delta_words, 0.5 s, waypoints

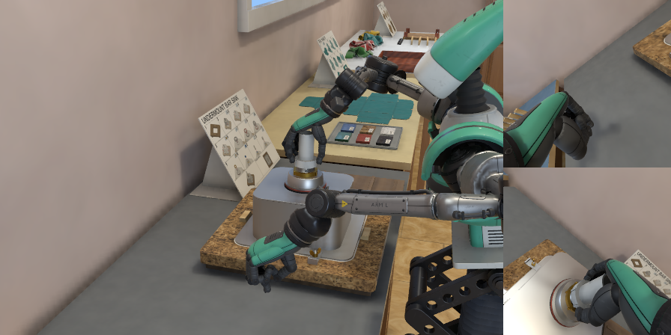R 136 500 1374, 0 100 0, -96 0 27, 52, tips 13 12 124, 21 79 126, 4 80 125, -13 73 122, -28 75 109. L 31 610 948, -1 100 0, 98 1 -21, 0, tips 22 -44 81, 17 -48 125, 6 -43 75, -10 -40 66, -22 -38 60. Base. Camera 1513, 0 36 93, 100 0 0

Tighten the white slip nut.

R right 2 away 1 ccw 40 open 16t502492500i500510500m500507500r500515500l500514500 L right 0 tipright 1t500500500i500500500m500499501r500500500l499500501 B500500500
